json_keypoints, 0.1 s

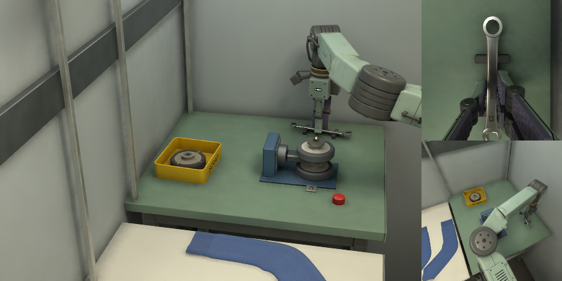R 669 -339 27, 0 0 -100, -25 -97 0, 13. Camera 726 1209 766, 14 -88 -45, -99 -14 -3
{"arm": {"points": [669.0, -339.2, 147.2, 673.3, -322.8, 27.3, 665.1, -354.4, 27.1]}}

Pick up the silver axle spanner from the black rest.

{"arm": {"points": [669.0, -339.1, 157.2, 671.7, -328.9, 37.3, 666.7, -348.3, 37.2]}}
